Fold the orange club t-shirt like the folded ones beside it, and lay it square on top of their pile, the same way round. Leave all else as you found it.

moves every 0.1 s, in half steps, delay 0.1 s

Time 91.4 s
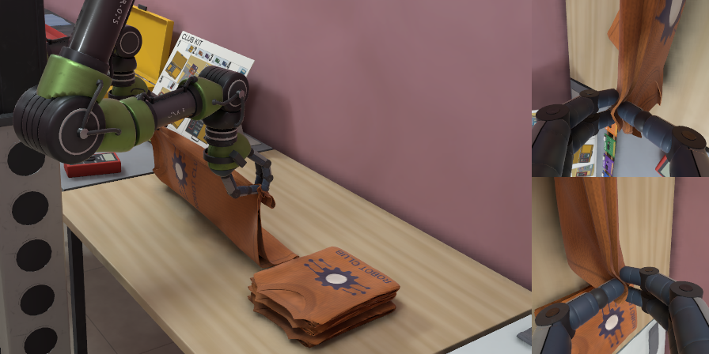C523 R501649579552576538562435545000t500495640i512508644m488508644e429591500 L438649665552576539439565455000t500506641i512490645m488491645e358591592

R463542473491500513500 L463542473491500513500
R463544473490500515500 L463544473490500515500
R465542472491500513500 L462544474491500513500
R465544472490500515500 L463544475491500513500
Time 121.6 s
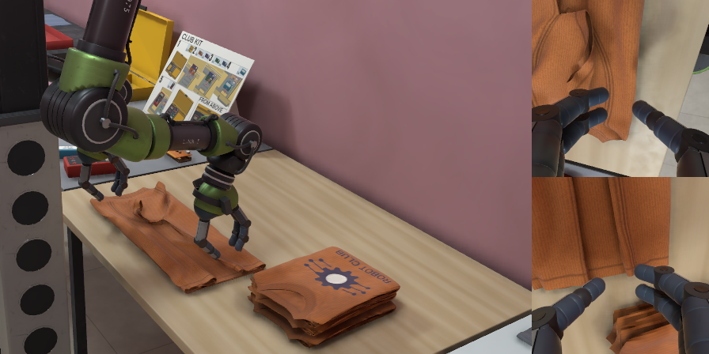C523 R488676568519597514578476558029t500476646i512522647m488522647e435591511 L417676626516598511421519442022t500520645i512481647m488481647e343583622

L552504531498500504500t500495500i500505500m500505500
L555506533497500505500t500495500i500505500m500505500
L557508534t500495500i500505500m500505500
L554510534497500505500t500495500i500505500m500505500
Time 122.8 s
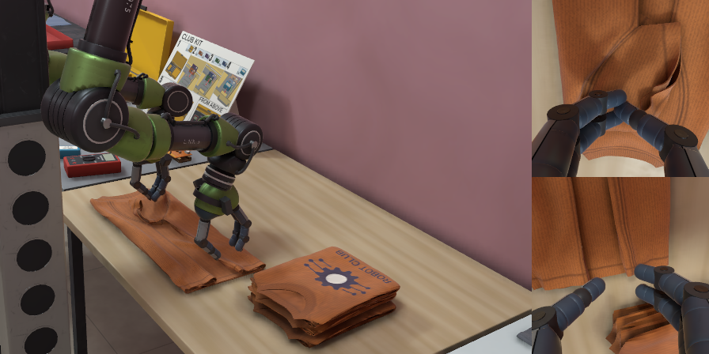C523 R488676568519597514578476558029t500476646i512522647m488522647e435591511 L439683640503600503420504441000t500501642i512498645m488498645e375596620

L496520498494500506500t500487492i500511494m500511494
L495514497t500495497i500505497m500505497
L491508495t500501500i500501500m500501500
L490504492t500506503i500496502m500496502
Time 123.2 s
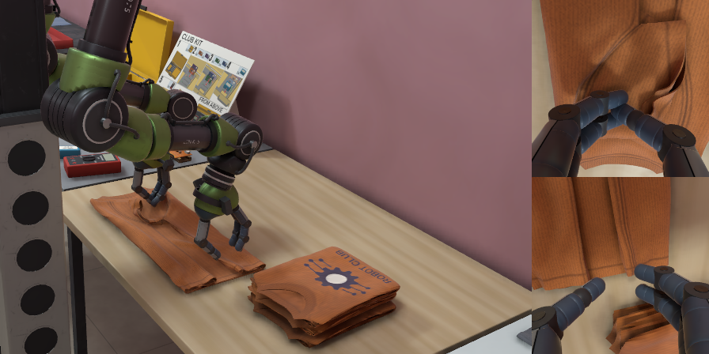C523 R488676568519597514578476558029t500476646i512522647m488522647e435591511 L439687640500600500420500441000t500500641i512499645m488499645e379597621

L483502489t500505502
L479500484
L474500481
L471500477t500492496i500507496m500507496
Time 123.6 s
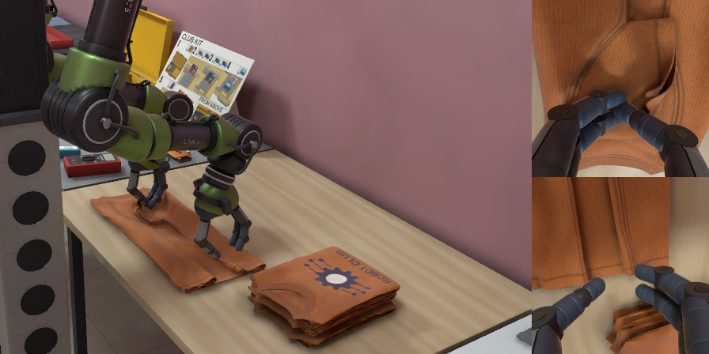C523 R488676568519597514578476558029t500476646i512522647m488522647e435591511 L436687638500600500420500441000t500502642i512497646m488497646e377596620

L470500476t500482489i500516491m500516491
L468498475t500476483i500521487m500521487
L469498478t500478485m500520488
L469500478
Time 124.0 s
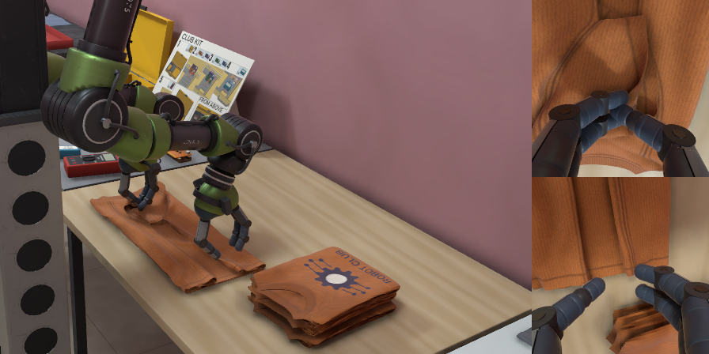C523 R488676568519597514578476558029t500476646i512522647m488522647e435591511 L432687634500600500420500441000t500498640i512500644m488500644e373595619

L470500479
L470500479
L471498477501500498500
L471494477504500497500
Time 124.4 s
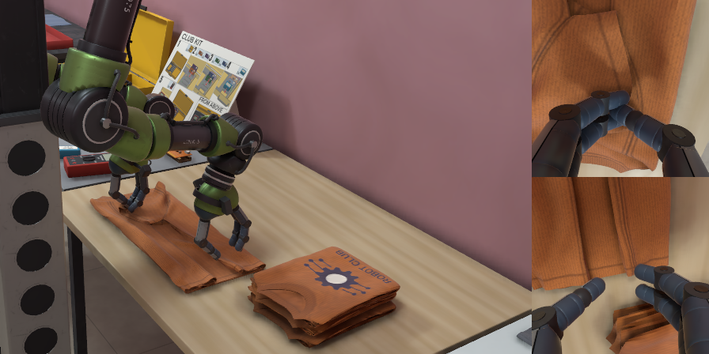C523 R488676568519597514578476558029t500476646i512522647m488522647e435591511 L427687631500600500420500441000t500498640i512500644m488500644e368594618

L476490478506500494500
L481482480508500490500
L492472482509500487500
L498464483511500483500
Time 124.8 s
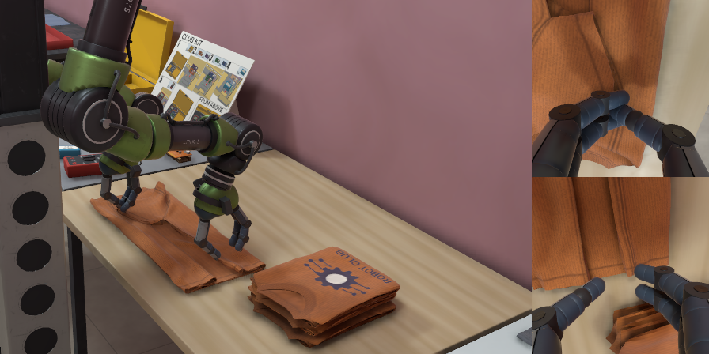C523 R488676568519597514578476558029t500476646i512522647m488522647e435591511 L423685627504600503420505441000t500498640i512500644m488500644e361592619

L505460482511500483500
L507458483511500483500
L508464486508500486500t500484490i500515492m500515492
L506472489506500489500t500490494i500510495m500510495
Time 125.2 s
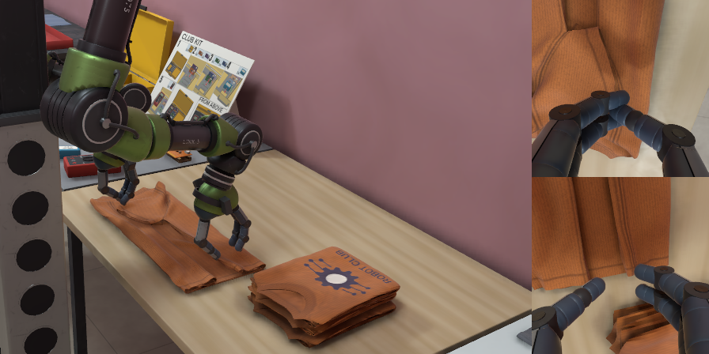C523 R488676568519597514578476558029t500476646i512522647m488522647e435591511 L424679625512599510421516441000t500498640i512500644m488500644e353588623

L506484494t500495498i500505498m500505498
Lt500501500i500501500m500501500
Lt500506503i500496502m500496502
Lt500506502
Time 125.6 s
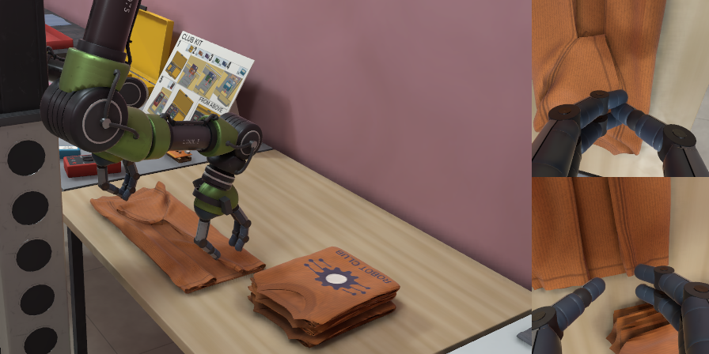C523 R488676568519597514578476558029t500476646i512522647m488522647e435591511 L425676624516598512421520442000t500501642i512498645m488498645e350587626

Li500497501m500497501
Li500497501m500497501
hold
hold
Lt500505502i500497501m500497501
hold
Lt500505501
Li500496501m500496501
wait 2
Lt500496498i500504498m500504498
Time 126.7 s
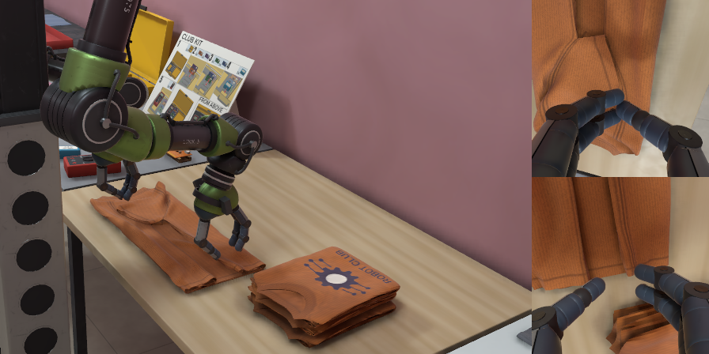C523 R488676568519597514578476558029t500476646i512522647m488522647e435591511 L425676624516598512421520442000t500505642i512494646m488494646e350587626

R502498501t500492500i500508500m500508500 L503498499t500498500i500502499m500502499
R505496503501498498500i500509500m500509500 L508496498501498498500t500510502i500490501m500490501
R511494509501496498500 L516492493503494499500t500525503i500478501m500478501
R518490512501494498500 L526486487504492497500t500527503i500474501m500474501
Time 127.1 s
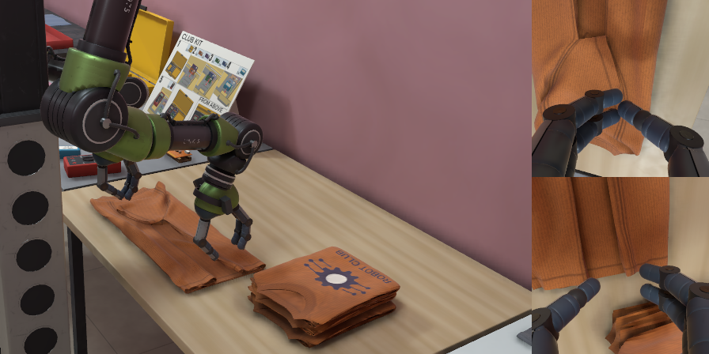C523 R488676569520597515578475558042t500470646i512529647m488529647e435591511 L426676624516598512422520441002t500510643i512491647m488491647e350587626

R523484520501492498500 L537482482504488497500t500519501m500481500
R529480525501490498500 L548478479503486495500i500490500
R533478532501488498500 L555476475503484495500
R536480534501486498500 L558476473503484495500m500499500
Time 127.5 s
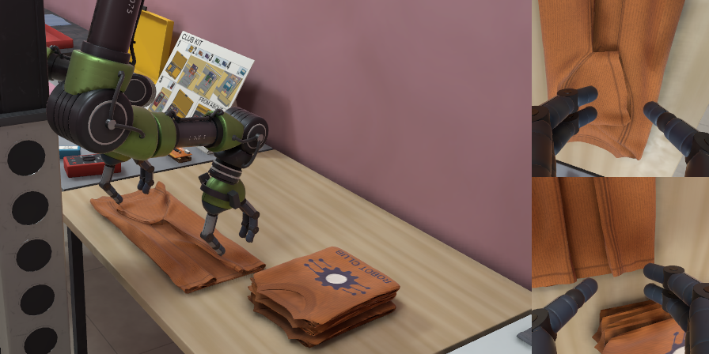C523 R492674572520597516575474561046t500468646i512531647m488531647e436592513 L432673621517597515426523437047t500533645i512469647m488469647e353588630

R535480535501486498500 L559478471505482496500t500499500i500500499
R535482535501486498500 L561482472506482494500
R533484536503486499500 L561488472505482496500m500501500
R533488536503486499500 L561492472502484496500
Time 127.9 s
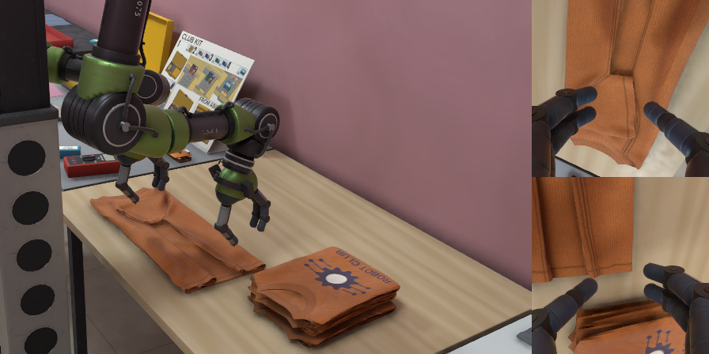C523 R498670578519596518569473567046t500468646i512531647m488531647e441594517 L441670617518596519433526431047t500532645i512469646m488468647e360591633

R532490538501486498500 L563496473501484498500
R532494538501486498500 L563496473501486498500
R530496541501484498500 L563498473500486500500
R528498540501482498500 L563498473500486500500
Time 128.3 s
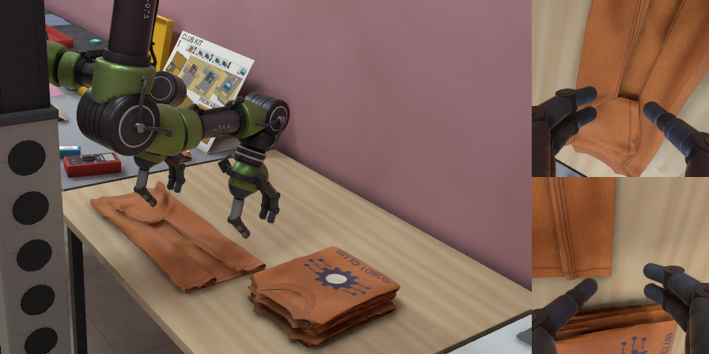C523 R503669584518596520564472572046t500468646i512531647m488531647e445596522 L451669613517596522440528425046t500532645i512469646m488469647e369594633

R527496542500482500500 L565498474500486500500
R526496544500482500500 L565498474500486500500
R524496548500482500500 L565498474498486499500
R521498548500482500500 L564498476498486499500
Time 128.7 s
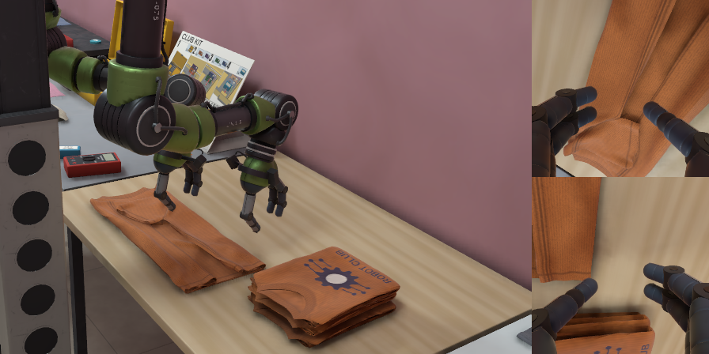C523 R507669591516596522556472578046t500468646i512531647m488531647e451597527 L462669608515596523446528421046t500532645i512469646m488469647e379597631

R520498547500484500500 L561498476498486499500
R516498541500486500500 L555498478501488498500
R513498535500488500500 L545498481501490498500
R509498525500490500500 L533500486
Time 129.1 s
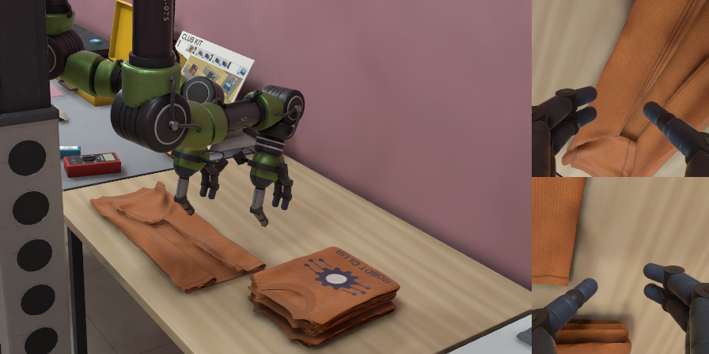C523 R511669598514596524549472583046t500468646i512531647m488531647e456598533 L471669605514596524452528417046t500532645i512469646m488469647e389598629

R505498516 L519500490500496500500
hold
hold
hold
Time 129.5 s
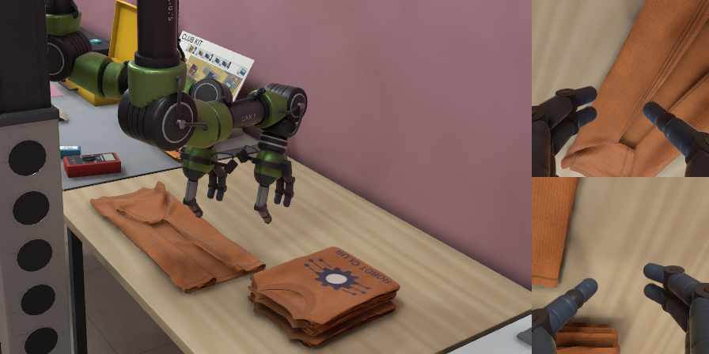C523 R512669601513596524546473584046t500468646i512531647m488531647e458598536 L475669603513596525454528416046t500532645i512469646m488469647e393598627

hold
hold
hold
hold
R496498498
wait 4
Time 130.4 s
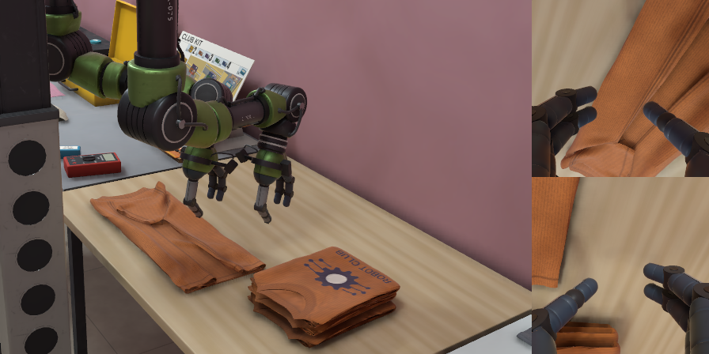C523 R512668601513596524546473584046t500468646i512531647m488531647e458598536 L475669603513596525454528416046t500532645i512469646m488469647e393598627

B499498503
B495492511
L498498499 B489482524
B482472537
B477463549
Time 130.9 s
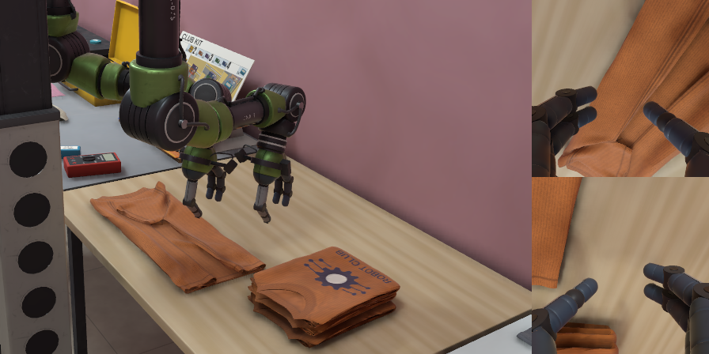C523 R511669601513596524544473586046t500468646i512531647m488531647e460598533 L474669603512596524457527414046t500532645i512469646m488469647e392598623

B473456559
B470449568
B468444574
B467441578
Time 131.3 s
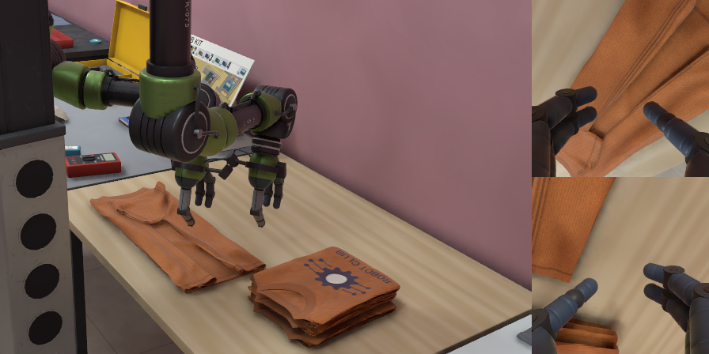C523 R507668595509596526529472592046t500468646i512531647m488531647e467598521 L470669591508596527471528409046t500532645i512469646m488469647e386598599

B466440580
B466440581
B467441578
B468445573
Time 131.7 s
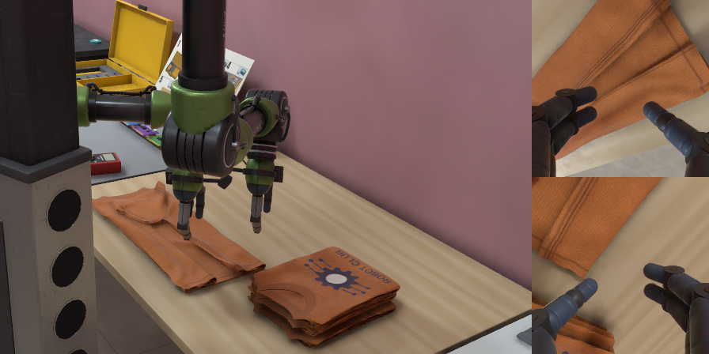C523 R503668589502596527508473596046t500468646i512531647m488531647e482598508 L469669576502596528492528404046t500532645i512469646m488469647e385598565

B471451566
B475458558
B479465547
B484474535
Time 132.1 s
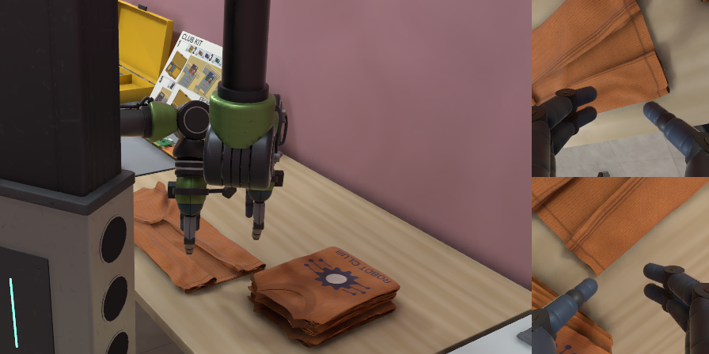C523 R502668581497596528489472595046t500468646i512531647m488531647e496598499 L471669563496596528511528405046t500532645i512469646m488469647e390598536

R495500504 B490484522
B496493510
hold
hold
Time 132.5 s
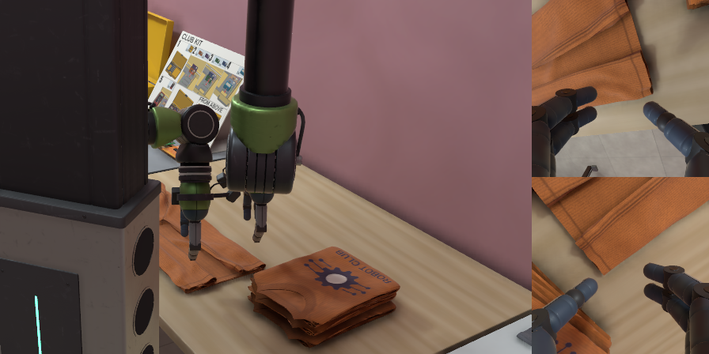C523 R502668579495596527482472594046t500468646i512531647m488531647e502598496 L472669558494596528518528406046t500532645i512469646m488469647e393598525

hold
hold
hold
R499502498498500501500 L501504497498500501500
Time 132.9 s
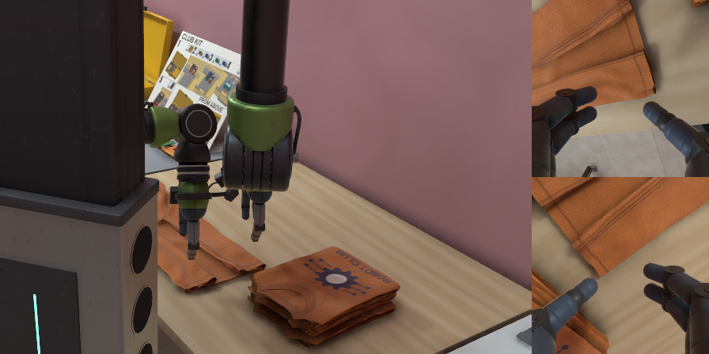C523 R501669580495596527482473595046t500468646i512531647m488531647e502598496 L471669559495596527518528406046t500532645i512469646m488469647e393598525

R496508501496500500500 L498510501496500500500
R494518507493500498500 L493518505493500498500
R492526507490500497500 L492526507490498496500
R490532508488498496500 L492532507488498496500
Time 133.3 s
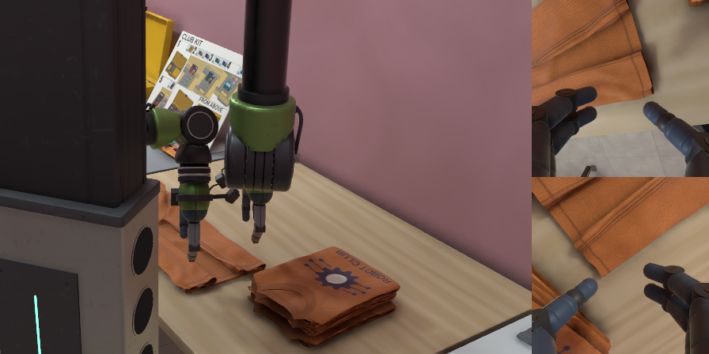C523 R501670580495597525482474595046t500468646i512531647m488531647e502598498 L471670559494597525518526405046t500532645i512469646m488469647e394598525

R490536508486498497500 L492536507486498497500
R491538506486498497500 L493536505486500497500
R491538506486500497500 L493536505486500497500
R493538505486500497500 L493538505486500497500
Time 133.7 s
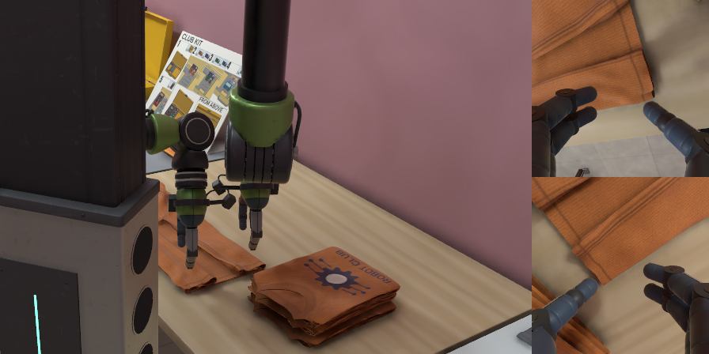C523 R500675582497598518481482596046t500468646i512531647m488531647e501598504 L470676560496598518519519404046t500532645i512469646m488469647e395598526

R495538504486500497500 L495538504486500497500
R497538503486498497500 L497538503486500497500
R497536503487498499500 L498538501488500496500
R496536501488500498500 L498536501488498498500
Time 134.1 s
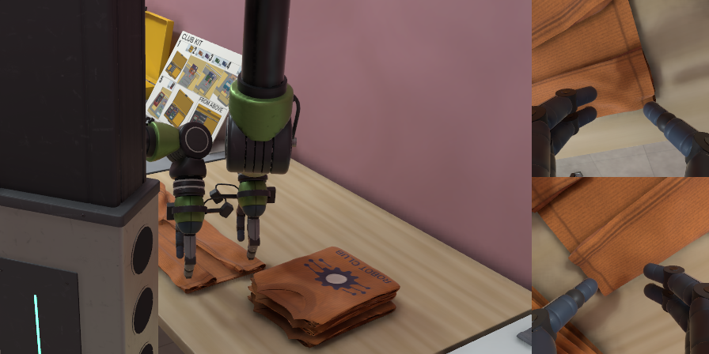C523 R499682582498599510481490598046t500468646i512531647m488531647e501597512 L470682561498599510519511402046t500532645i512469646m488469647e398598528

R496534501491500499500 L498534501490498497500
R498530501493500498500 L498528501493500498500
R499522498 L497522499495500498500
R500512500497500499500
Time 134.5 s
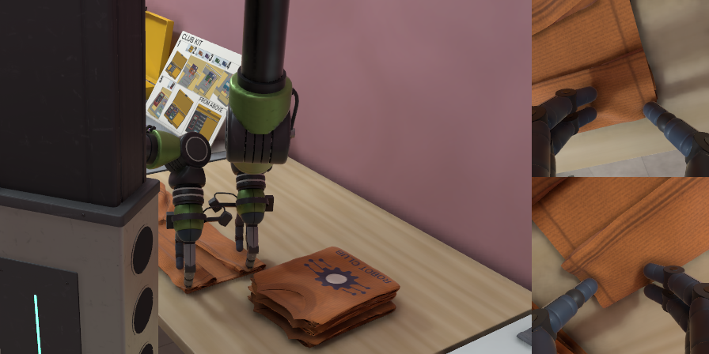C523 R499688583499600504480496598046t500468646i512531647m488531647e500596519 L469688561499600504520504402046t500532645i512469646m488469647e401598530

L499506498
hold
hold
R499502498
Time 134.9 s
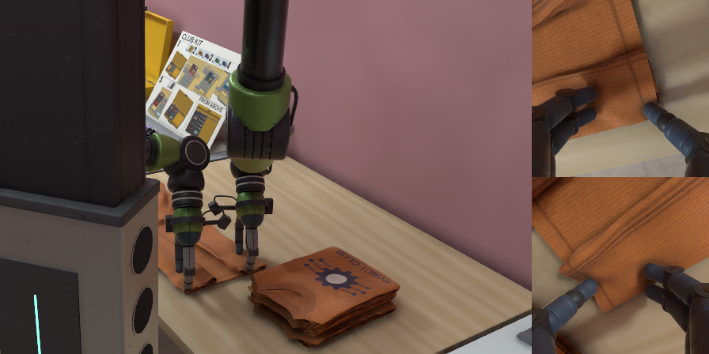C523 R499689583500600503480497598046t500468646i512531647m488531647e500596521 L469689561500600503520503402046t500532645i512468646m488469647e402598531

Rt500501500i500499500m500499500 Lt500499500i500502500m500502499
Rt500506499i500495499m500495499 Lt500493499i500505500m500506499
Rt500512497i500491498m500491498 Lt500486496i500511498m500512497
Rt500515496i500489497m500489497 Lt500481494i500515496m500516496
R499502498t500513497i500490498m500490498 Lt500485496i500513497m500513497
Rt500506499 L500500500t500494499i500506499m500507499
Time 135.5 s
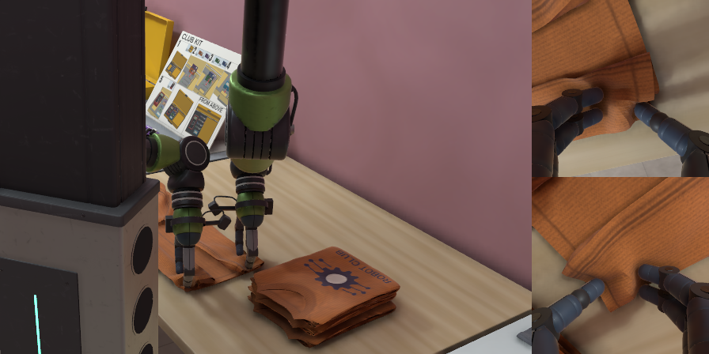C523 R499689583499600503480497598029t500478643i512524645m488524645e500596521 L469689561500600503520503402025t500520642i512477645m488478644e402598531

R500500500t500501501i500497501m500497501 Lt500500502i500502501m500502501
Rt500497502i500501501m500501501 Lt500505503i500498502m500498502
R498500501t500493503i500504502m500505502 L498500501t500509503i500494502m500494502
Rt500491503i500506502m500507502 Lt500511503i500492502m500491502
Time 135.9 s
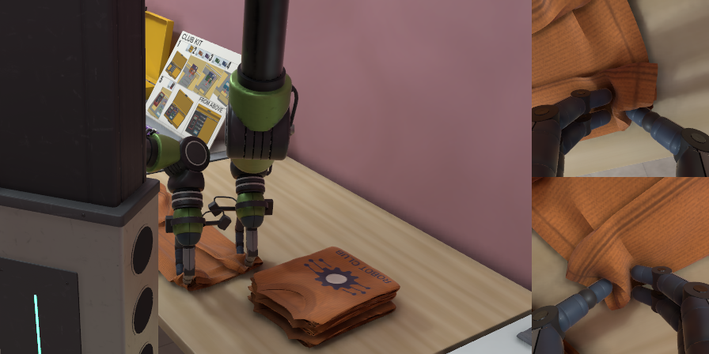C523 R499689583499600503480497598019t500483643i512519645m488519645e500596521 L469689561500600503520503402014t500515642i512483644m488484644e402598531

Rt500491502i500506502m500506501 Lt500509502i500492502m500491502
Rt500492501i500505501 Li500493502m500492502
Rt500493501i500504501 Lt500504501m500493502
Rt500494501i500504500 Lt500503501i500496501
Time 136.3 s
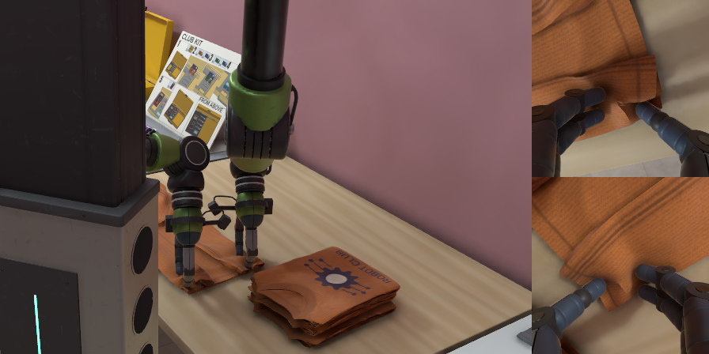C523 R499689583499600503480497598032t500476645i512524647m488525646e500596521 L469689561500600503520503402031t500525645i512476646m488477646e402598531

Rt500497501i500501500 Lt500502501i500499500m500497501
Rt500506499i500494499m500494499 Lt500493498i500506498m500505499
R500502500t500516496i500486497m500488497 Lt500485495i500512496m500511497
Rt500524491i500480494m500481494 Lt500480493i500516496m500515496
R500502500t500518493m500485495 Lt500487495i500512497
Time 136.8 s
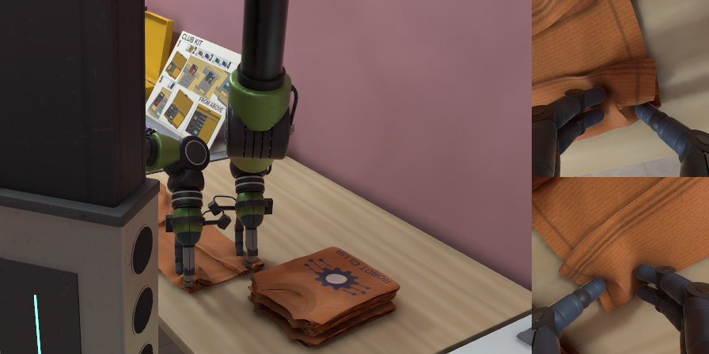C523 R499689583499600503480497598025t500479644i512521646m488521646e500596521 L469689561500600503520503402025t500521644i512479645m488479645e402598531

Rt500507498i500492498m500493499 L500500500t500496500i500505500m500505500
Rt500500502i500498501m500499501 Lt500502502m500501501
Rt500497503i500501502m500502502 Lt500505503i500498502m500497502
R500500500t500491504i500506502m500507502 Lt500509503i500494502m500493502
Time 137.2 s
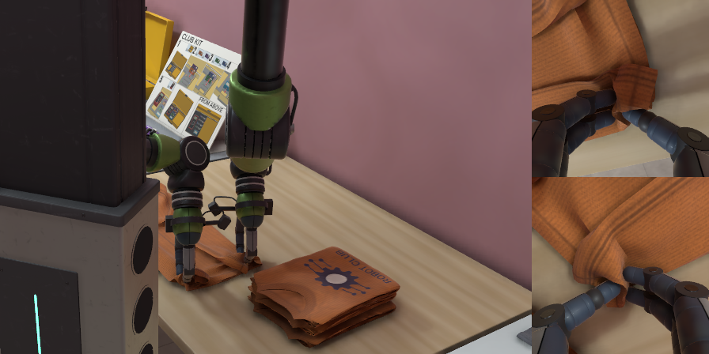C523 R499690583499600503480497598002t500491641i512511644m488511643e500596521 L469690562500600503520503402005t500511641i512488644m488489644e402598531

Rt500487504i500510502m500510503 Lt500511504i500491503m500490503
Rt500487503i500510502m500509502 Lt500509503i500491502m500491503
Rt500489503i500509502 Li500492502m500492503
Rt500493503i500505502m500501501 Lt500501501i500498501m500497502
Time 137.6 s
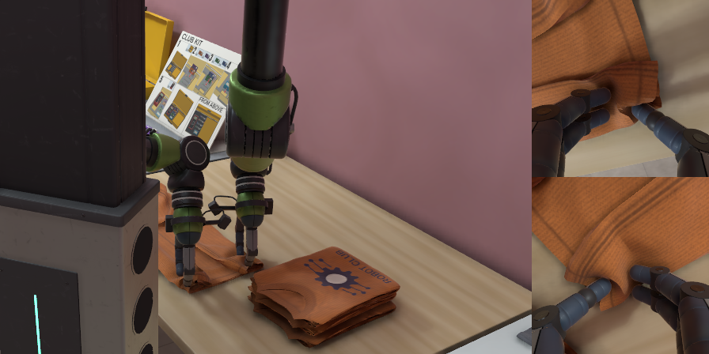C523 R499689584499600503480497598021t500481644i512519646m488520646e500595522 L469689562500600503520503402022t500521645i512481646m488482646e402598531

Rt500500501i500499501m500498500 L498504501m500498501
Rt500508498i500493498m500493498 L498504501t500495498i500504499m500502499
R499504498t500514495i500488496m500488496 Lt500491497i500507498m500506498
Rt500511496i500490497m500491497 Lt500493497m500505499
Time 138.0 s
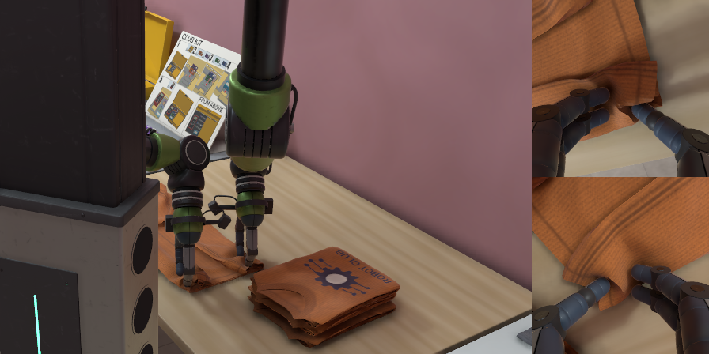C523 R499689583499600503480497598017t500483644i512517646m488517645e500595522 L469689562500600503520503402020t500519645i512481646m488483645e402598531

Rt500504499i500496499m500497499 Lt500497499i500503499m500502500
Rt500498502i500500501m500501502 Lt500501501i500500501m500500501
Rt500497502m500502502 Lt500500501i500500501m500500501
Rt500496502i500502502m500502502 Lt500497500i500503500m500503500
Rt500496502i500503502m500502501 L497502499t500494498i500505498m500505499
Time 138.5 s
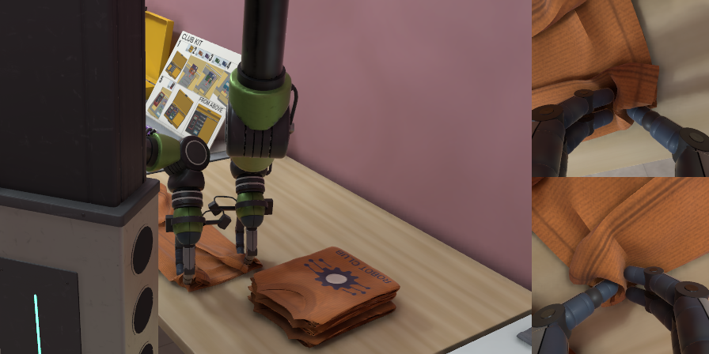C523 R499690584499600503480497598006t500489643i512512645m488512645e500595522 L469690562500600503520503402012t500515644i512485645m488486645e402598531

R498502501t500495502m500503501 Lt500488495i500510496m500509497
Rm500502501 L498502501t500487494i500511496m500510496
Rt500502499i500498499m500496499 L498502501t500487494i500512496m500511496
Rt500509497i500493498m500491497 Lt500491496i500510497
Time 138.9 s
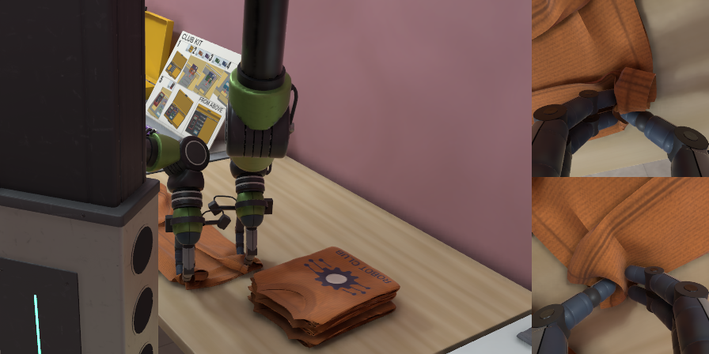C523 R498690584499600503480497598011t500486644i512513646m488515646e500595522 L469690562500600503520503402000t500507641i512491644m488493643e402598531

Rt500515494i500489496m500487495 Lt500493497i500508497m500506498
R500502500t500512495 Lt500495499i500506498m500504499
Rt500507497i500493498m500494498 Lt500497500i500504499m500502500
Rt500509496i500491497m500493497 Lt500492497i500509497m500507498
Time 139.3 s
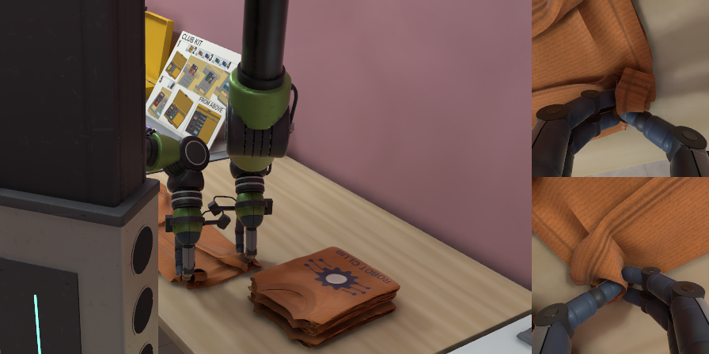C523 R498690584499600503480497598000t500492642i512509644m488508644e500595522 L469690562500600503520503402000t500506641i512491644m488494644e402598531

L500502500t500491496
R498502501t500516491i500485493m500486494 Lt500484491i500516493m500514494
Rt500521488i500482491m500483492 Lt500483491
Ri500482491m500483492 L498502501
Lt500484491m500512494
Rt500522487i500481491m500482491 Lt500481490i500517492m500515493
R500502500t500523486i500481490m500481490 Lt500478487i500520490m500517491
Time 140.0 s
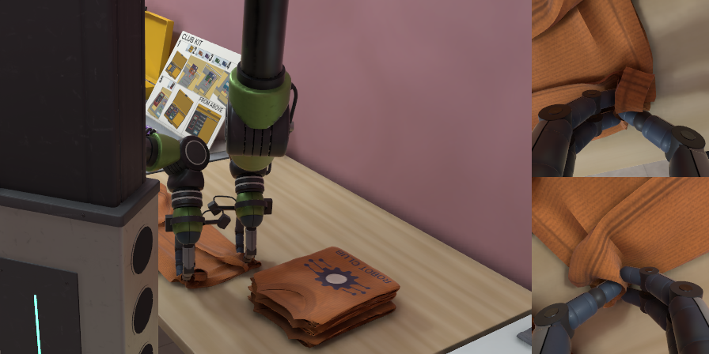C523 R498690584499600503480497598000t500493642i512508644m488507644e500595523 L469690563500600503520503402000t500506641i512492645m488495644e402598531

L498504501t500478486m500518490
Ri500481490 Lt500478486i500521489
R498502501
L498502501
hold
R500502500
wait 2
R500496500 L498498501
R498490501503500501500 L498492501503500501500m500518490
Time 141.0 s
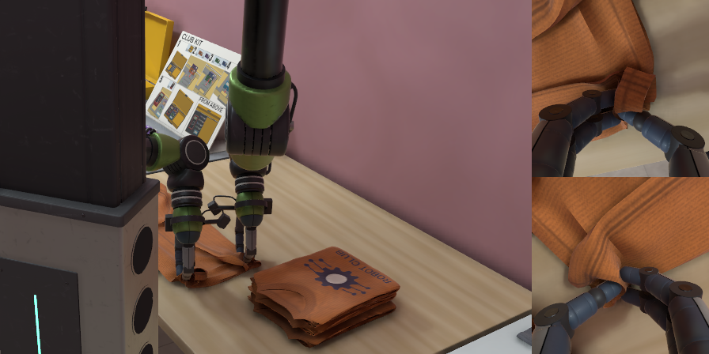C523 R498690585499600503480497598000t500493642i512507644m488507644e500595523 L469690563500600503520503402000t500506641i512493645m488495644e402598532

R497482503507500502500 L496482501505500502500
R495472504510500503500 L494472502510500503500
R495464504512500502500i500481490 L493464503512502504500
R493460505512500502500 L493462503512500504500
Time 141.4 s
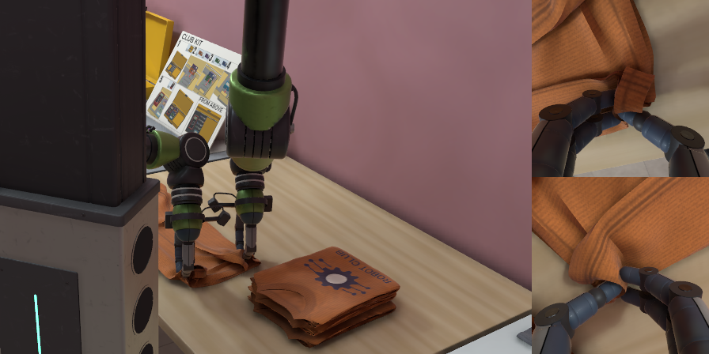C523 R498688585499600506480494598000t500493642i512507644m488507644e500596521 L469688564499600505520505402000t500505641i512493645m488495644e401598531

R493460505513500501500 L491462506514500503500
R493460509514500503500 L492462507514500503500
R491462510514500503500 L491462510514500503500
R489462511514500503500 L491462510514500503500
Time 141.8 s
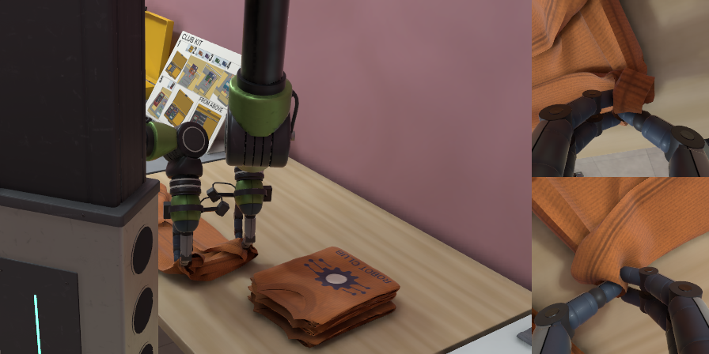C523 R497682587498599512480487597000t500493642i512507644m488507644e501597515 L467682565497599513520513403000t500505641i512493645m488495644e398598528

R489462511516500502500 L489462511514500503500
R489462511516500502500t500523486 L490462513516500502500
R488464513516500502500 L487464511517500504500
R487466511514500503500 L488466513517500504500
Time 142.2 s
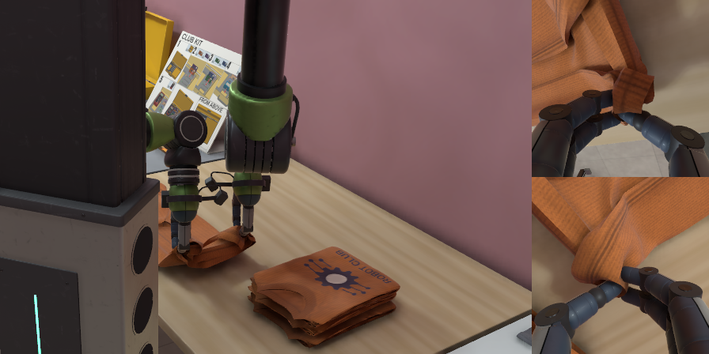C523 R495676589496598521481479596000t500493642i512507644m488507644e501598510 L466676567496598520520521404000t500505641i512493645m488495644e395598526

R489472511512500504500 L489472511
R492480507510500503500 L492480507509500501500
R495488504 L493490505
hold
